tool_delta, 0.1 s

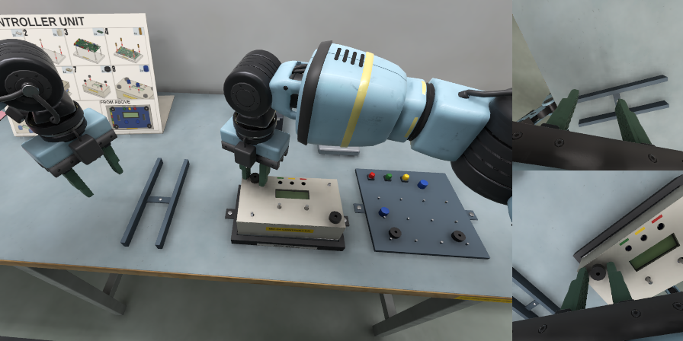R -3 399 321, 0 100 1, 89 1 -47, 28. L -294 375 296, 0 100 -1, 54 1 84, 55. Base. Head 4 50. Camera 1292, 0 77 64, 100 0 0

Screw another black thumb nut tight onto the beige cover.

R500500500500500447500 L500500500500500500500 B500500500
